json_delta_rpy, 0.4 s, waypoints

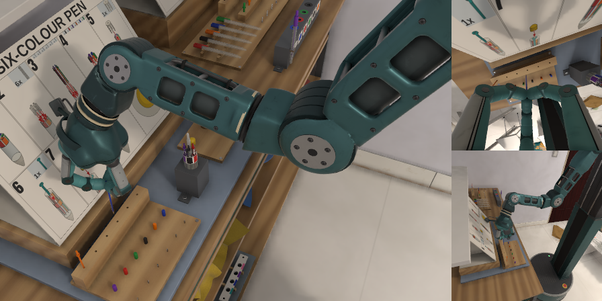R 542 82 163, 0 0 -100, -72 -70 0, 1, tips 0 -8 136, 8 4 137, -8 4 137. Base. Camera 146 419 760, 32 -61 -73, -89 -46 0

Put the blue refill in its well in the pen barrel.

{"arm": {"position": {"x": 2.3, "y": -101.9, "z": 28.2}, "rotation": {"roll": -0.6, "pitch": 0.5, "yaw": -25.1}, "thumb": {"thumb_x": 0.0, "thumb_y": 7.9, "thumb_z": -6.5}, "index": {"index_x": -12.0, "index_y": -7.0, "index_z": -10.1}, "middle": {"middle_x": 12.0, "middle_y": -7.0, "middle_z": -10.0}}}
